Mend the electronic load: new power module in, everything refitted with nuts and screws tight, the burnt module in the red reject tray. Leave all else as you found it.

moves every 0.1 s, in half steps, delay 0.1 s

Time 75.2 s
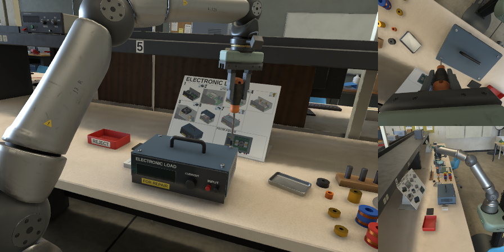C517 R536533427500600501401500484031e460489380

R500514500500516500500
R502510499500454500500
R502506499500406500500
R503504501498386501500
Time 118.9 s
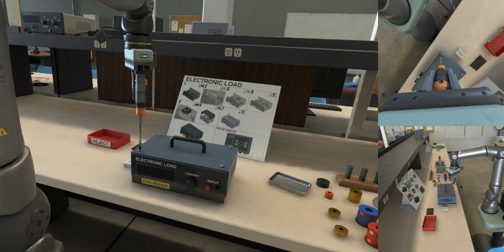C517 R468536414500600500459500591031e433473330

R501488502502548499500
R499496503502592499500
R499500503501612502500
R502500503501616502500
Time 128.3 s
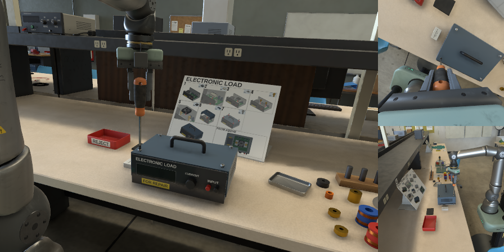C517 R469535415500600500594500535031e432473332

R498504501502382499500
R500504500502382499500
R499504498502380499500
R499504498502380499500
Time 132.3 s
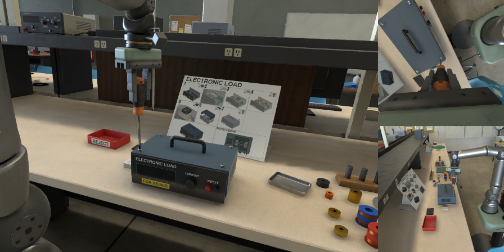C517 R469535413500600501442501419031e429473332

R504504503499382498500
R504504503499382498500
R504504503499382498500
R502504503499382498500
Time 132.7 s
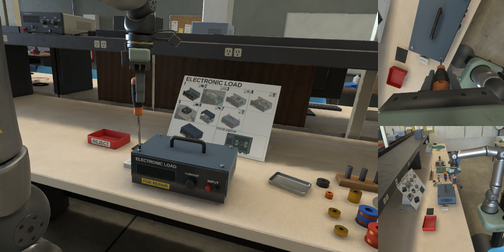C517 R470535414500600501526501403031e430473332

R500504504499382498500
R500504504499382498500
R499504503501382497500
R499504503501382497500
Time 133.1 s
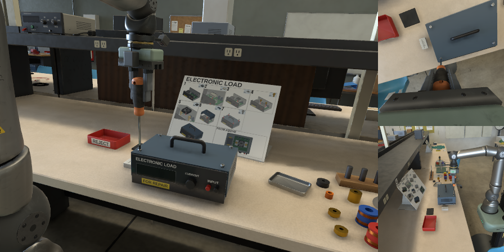C517 R469535414499600500591501459031e431473333

R499504503501380497500
R499504503501382497500
R498504501501382497500
R498504501501382497500
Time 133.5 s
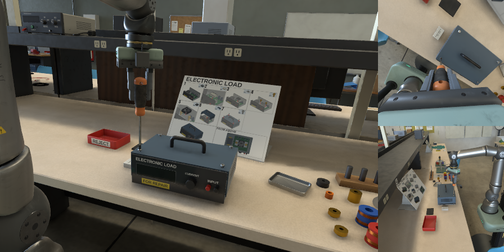C517 R469535415500600500589500545031e432473332

R498504501502382499500
R500504500502380499500
R499504498502380499500
R499504498502382499500
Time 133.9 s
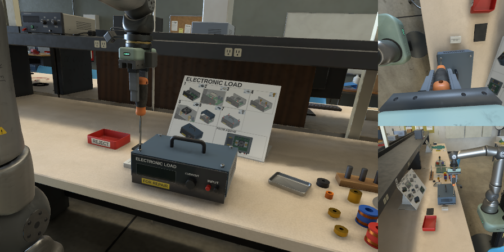C517 R468535414500600500521500598031e432473332

R499504498502390499500
R500504500500432500500
R499504503500474500500
hold
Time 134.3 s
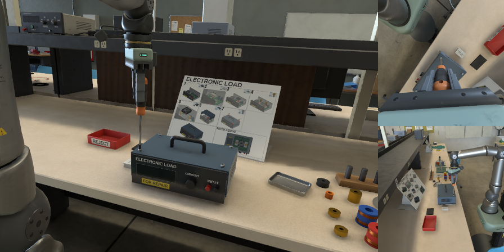C517 R468535414500600500459500591031e433473331

R500504500
R500502500
R500496500
R501488502500508500500
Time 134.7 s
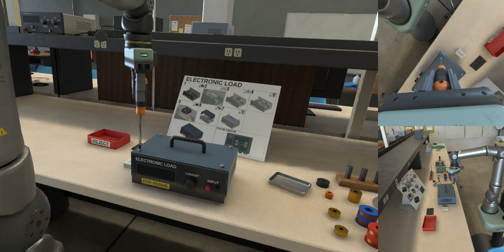C517 R468535414500600500458500591031e433473331

R501488502500550500500
R501496502500594500500
R500500504501612502500
R500500504501616502500
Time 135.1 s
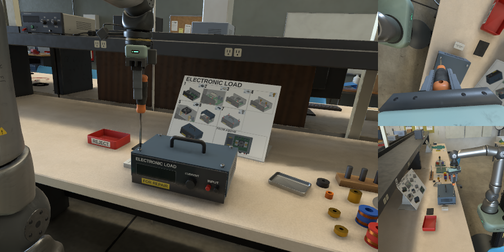C517 R468533414500600500505500600031e433473331

R503500501500616500500
R503498501500616500500
R503498501500616500500
R504500500500616500500
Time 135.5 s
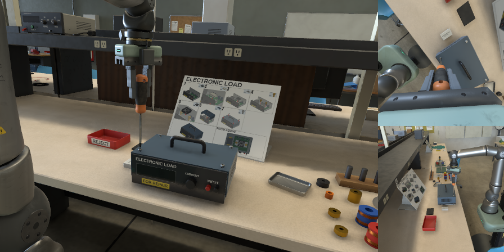C517 R469533415500600501580500559031e432473332

R503500498500618500500
R503500498500618500500
R502500499501616502500
R502500499501616502500
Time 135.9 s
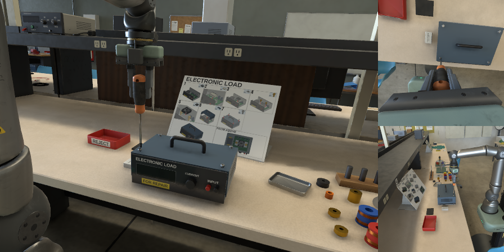C517 R470533415501600500597499475031e431473332

R501500497500616500500
R501500497500616500500
R500498496501616502500
R500498496501616502500
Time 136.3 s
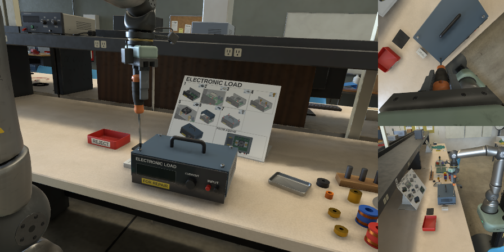C517 R470533414500600500542500409031e431473332

R498500497500616500500
R499500498500618500500
R499500498500618500500
R496500497501616502500
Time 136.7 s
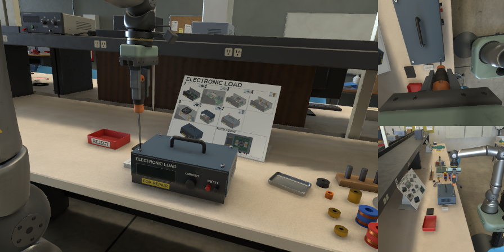C517 R470533413500600500455500411031e430473332

R495500498502616499500
R497500499500608500500
R498508501500568500500
R501514502500516500500
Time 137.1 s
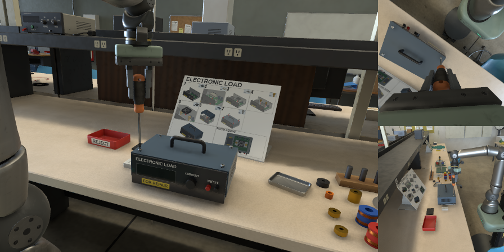C517 R469534413500600500404500471031e429473332

R502510499500454500500
R504506500500406500500
R503504501499386498500
R504504503499382498500
